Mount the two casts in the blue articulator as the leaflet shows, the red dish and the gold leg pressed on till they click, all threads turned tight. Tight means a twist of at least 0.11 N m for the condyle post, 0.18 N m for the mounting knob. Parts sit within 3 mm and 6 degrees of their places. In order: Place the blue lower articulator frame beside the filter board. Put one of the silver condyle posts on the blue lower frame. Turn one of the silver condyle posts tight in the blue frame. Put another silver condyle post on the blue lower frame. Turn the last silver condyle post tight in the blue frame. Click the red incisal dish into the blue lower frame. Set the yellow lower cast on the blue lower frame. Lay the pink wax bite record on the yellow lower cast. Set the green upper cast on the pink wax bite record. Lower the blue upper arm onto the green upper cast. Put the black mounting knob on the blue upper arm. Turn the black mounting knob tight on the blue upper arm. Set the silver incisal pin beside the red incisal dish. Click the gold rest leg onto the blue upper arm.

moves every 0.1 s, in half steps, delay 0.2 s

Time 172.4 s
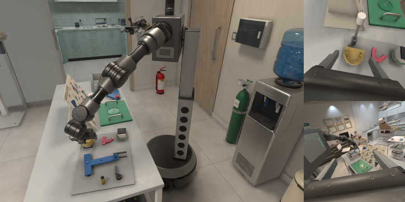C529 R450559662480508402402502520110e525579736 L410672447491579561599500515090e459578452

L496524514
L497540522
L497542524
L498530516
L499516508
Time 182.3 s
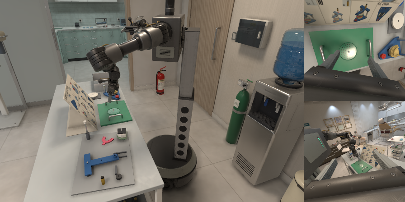C529 R450559662480508402402502520110e525579736 L427655536476595520498479598085e439562465

L507502402495462491500e548480449
L507504404495464491500
L507506402493464491500
L507506404493462491500
L505508402493462493500
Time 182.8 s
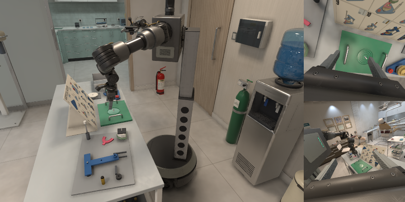C529 R450559662480508402402502520110e526579736 L429655514480597510467484593085e451557451

L505510404493462495500
L505512404493462495500
L507514404493462495500
L507518404492462497500
L505520406492462499500
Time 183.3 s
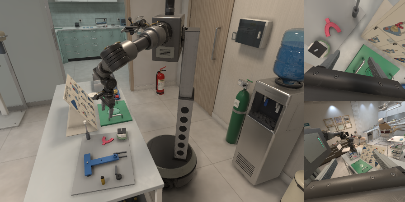C529 R450559662480508402402502520110e526579736 L431658486485599497435493575085e463554442

L503526406490460499500
L502532410490462499500
L503538418490464499500
L502542432492468501500e491508505
L499544454494474501500
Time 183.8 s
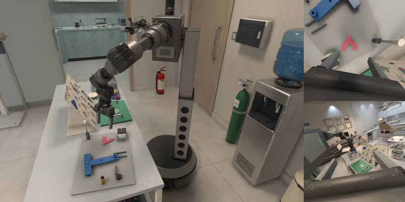C529 R450559662480508402402502520110e526579736 L432664462490598485413499549085e470554438

L497542473496482502500
L499532488
L500516496498498502500
hold
hold
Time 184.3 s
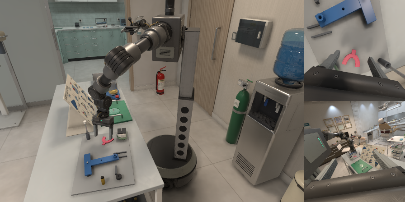C529 R450559662480508402402502520110e525579736 L432674451493598479405500531085e466558440

hold
L500512496500500500460
L499524494500500500460
L499536492500500498460
L497538492500500500460
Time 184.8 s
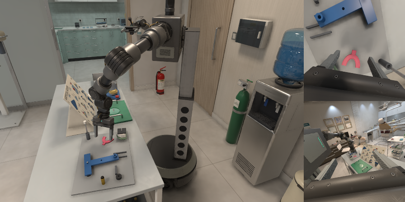C529 R450559662480508402402502520110e525579736 L432676451493597478405500530085e466559441

L499534494500500500472
L500524496
L500514500
L500504498
hold
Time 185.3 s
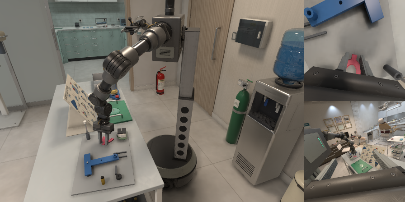C529 R450559662480508402402502520110e525579736 L431684449493597479405500530032e463563444

hold
hold
hold
L500500500500500500468
hold
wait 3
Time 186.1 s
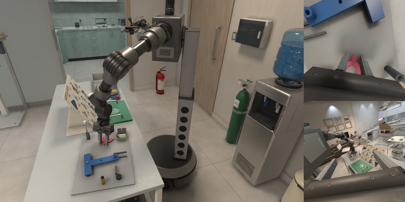C529 R450559662480508402402502520110e525579736 L432685449493597479405500530025e463564444

hold
L500488500
L500466500
L499444508
L499430524
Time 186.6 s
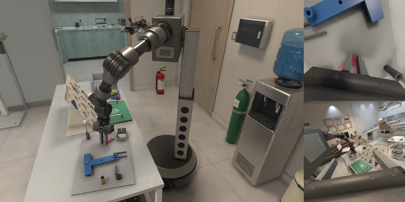C529 R450559662480508402402502520110e525579736 L431684449493597479405500530015e463563443

L498426550500498500500
L495432576
L493442596500496500500e461488522
L492452606500492498500
L491460610500488498500
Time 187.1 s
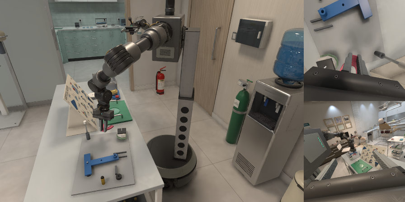C529 R451559661480508402402502520110e525579736 L431666461493597479404499529015e466556440

L495468612498486498500
L495474614498482500500e411506574
L495478616500478500500e403492593
L494480618500474498500e402478603
L494482618500470498500e408476614
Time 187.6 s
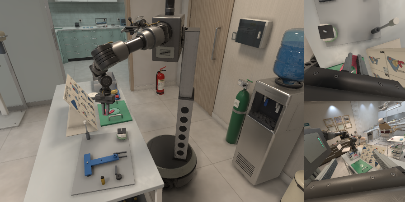C529 R450559661480508402402502520110e525579736 L429657489495597478402499517015e448557453

L495486616500466498500e420476616
L495488616500464498500e434486615
L497490616500464500500e444484616
L497492616500464500500e454486618
L495494614500464500500
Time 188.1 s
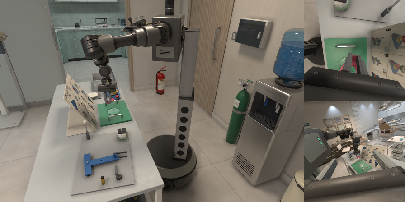C529 R450559662480508402402502520110e525579736 L428653519503597477401500489015e427552482

L494496618502464500500
L496500618502468500500e481496609
L494502618502472500500e487494611
L493504616500476500500e496502608
Re498504500 L495508616500478500500e502516603
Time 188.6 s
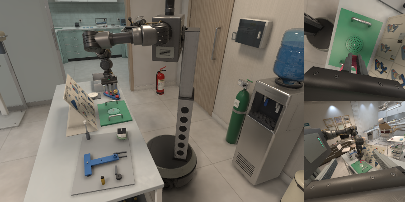C529 R450559662480508402402502520110e525579736 L427652549509597479408500460015e418551511

L495512616502484500500e508518602
L495518614502488500500
L493522612502492500500
L496532608500494500500
L495538596
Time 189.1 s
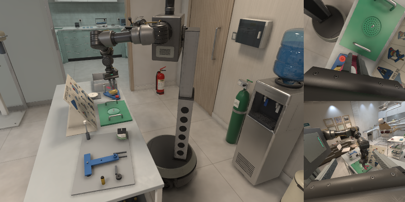C529 R450559662480508402402502520110e525579735 L425655579513597481416501446015e419554538

L495544576
L495546548
L497546522502500502500
L499536506
hold
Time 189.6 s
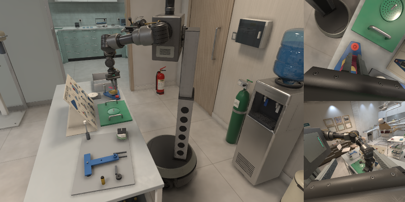C529 R450559662480507402402502520110e526579735 L424666598513597481417501444015e429563562

L498504498
hold
hold
L500502498
L500506498
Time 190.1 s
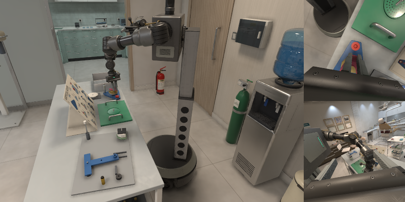C529 R450559662480508402402502520110e526579735 L424669599513597482417500444015e430567564

L500510498
L500512498
L500514500
L500514500
L500510500
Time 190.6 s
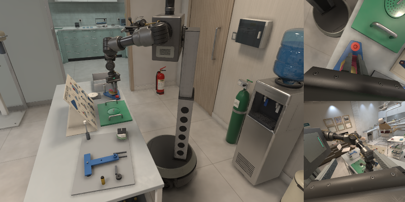C529 R450559662480508402402502520110e526579735 L424671598513597482417500444015e431568564

hold
hold
hold
L500502498500500500540
L500502498500500500540
L500502498498500500540
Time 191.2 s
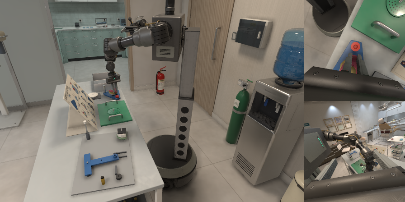C529 R451559662480508402402502520110e526579735 L424673598512598482417500444015e432570564

L500502500498500500540
L502500500500500500540
L502498500500500500530
hold
hold
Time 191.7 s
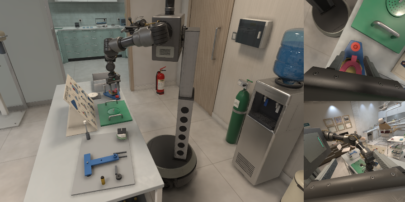C529 R450559662480508402402502520110e526579735 L424673598512597481417500444064e432570565

L498496500
L498478504
L496456504e485462492
L497438492502498500500e471448474
L499432472500494498500
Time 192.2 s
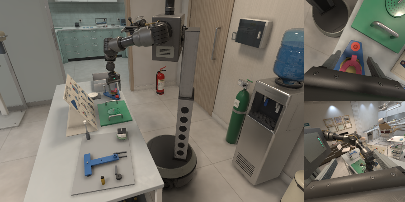C529 R450559662480508402402502520110e526579735 L424672598513597481417500444080e432569565

L503436440500490498500e459442423
L511450409500486498500e455448400
L517462389502484496500e457458382
L519472385502482496500
L519480385500478496500
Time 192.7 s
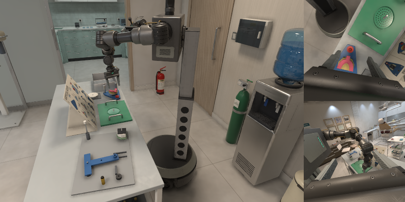C529 R450559662480507402402502520110e525579735 L424656588514597482421500439080e422555550

L521484386499474494500
L521488386501472494500
L523492386501470494500e509490370
L523496386499466494500
L523496386499464492500
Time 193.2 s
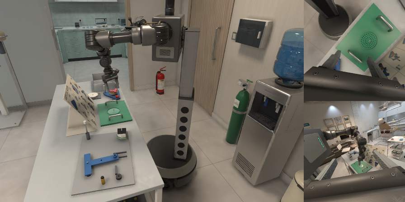C529 R450559662480507402402502520110e525580735 L429651562519597486433503426080e418551517

L525498388499462492500
L525498390497462490500
L525502388495462489500
L525504390495464489500
L527506386495464491500
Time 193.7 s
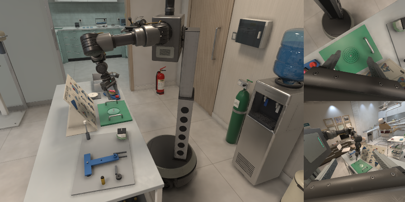C529 R450559662480508402402502520110e525579735 L435650530529595494462506408080e425550484

L527508388495468491500
L527512388495470491500
L527514390497474492500
L529518391497478492500
L529522391495480493500
